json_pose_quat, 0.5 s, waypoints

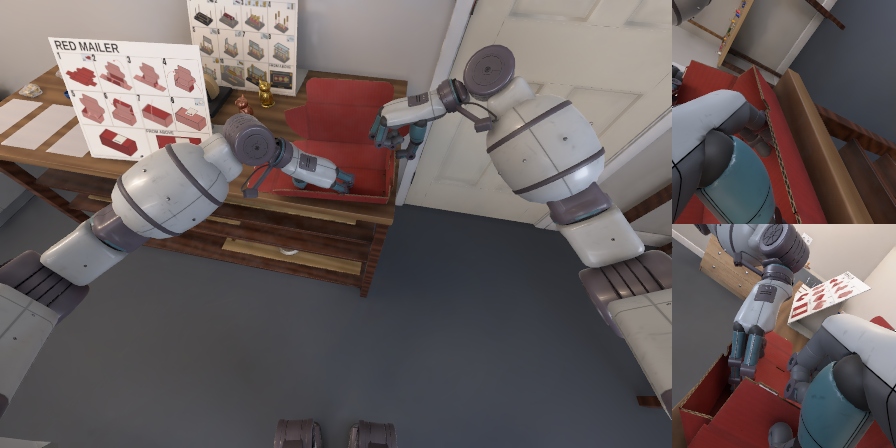R 713 -101 899, 2 25 -97, 9 97 25, 6, tips 24 23 134, 29 44 90, 8 54 93. L 682 51 800, 41 -8 -91, 10 99 -4, 102, tips 15 2 153, 28 -123 154, 6 -119 154. Base. Camera 212 2 1346, 54 2 -84, 3 -100 0
{"right": {"position": [0.713, -0.101, 0.899], "rotation": [0.006, 0.045, 0.991, 0.124], "gripper": 0.006, "thumb": [0.024, 0.023, 0.134], "index": [0.029, 0.044, 0.090], "middle": [0.008, 0.054, 0.093]}, "left": {"position": [0.682, 0.051, 0.800], "rotation": [0.209, 0.044, 0.976, -0.032], "gripper": 0.102, "thumb": [0.015, 0.002, 0.153], "index": [0.028, -0.123, 0.154], "middle": [0.006, -0.119, 0.154]}, "base": [0.000, 0.000, 0.000]}

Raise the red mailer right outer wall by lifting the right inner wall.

{"right": {"position": [0.721, -0.029, 0.879], "rotation": [0.007, 0.044, 0.978, 0.202], "gripper": 0.005, "thumb": [0.024, 0.024, 0.133], "index": [0.029, 0.044, 0.091], "middle": [0.008, 0.055, 0.093]}, "left": {"position": [0.684, 0.052, 0.785], "rotation": [0.204, 0.034, 0.978, -0.026], "gripper": 0.103, "thumb": [0.021, 0.003, 0.153], "index": [0.029, -0.121, 0.155]}}
